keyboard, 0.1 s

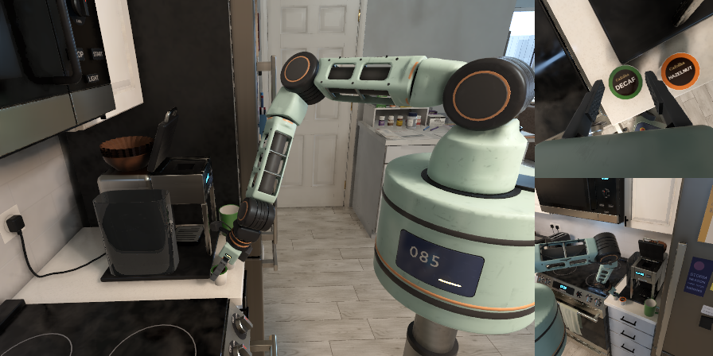R -151 584 737, -50 86 15, 28 0 96, 60. Camera 626, -1 38 93, 100 2 0

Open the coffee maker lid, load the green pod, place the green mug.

> x17
